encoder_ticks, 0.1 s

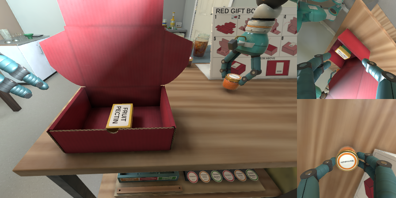R joints 68 52 -56 60 78 -86 4, 570 -350 58, 0 0 -100, 96 26 0, 46, tips 0 -32 145, 12 32 147, -12 31 147. L joints 43 69 -34 107 -71 71 74, 407 197 144, -3 -64 -77, 78 47 -42, 76, tips 0 47 146, 12 -46 146, -12 -47 146. Torso joints 487. Base. Head -4 37. Camera 195 -6 258, 80 -6 -60, -7 -100 0
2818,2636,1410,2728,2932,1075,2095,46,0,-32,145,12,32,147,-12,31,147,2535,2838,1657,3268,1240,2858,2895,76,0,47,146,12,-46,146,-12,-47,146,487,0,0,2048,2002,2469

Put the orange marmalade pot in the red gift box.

2847,2674,1432,2790,2949,1014,2127,31,0,-18,142,12,21,145,-12,21,145,2534,2838,1657,3268,1240,2858,2895,76,0,48,146,12,-46,146,-12,-46,146,487,0,0,2048,2002,2469
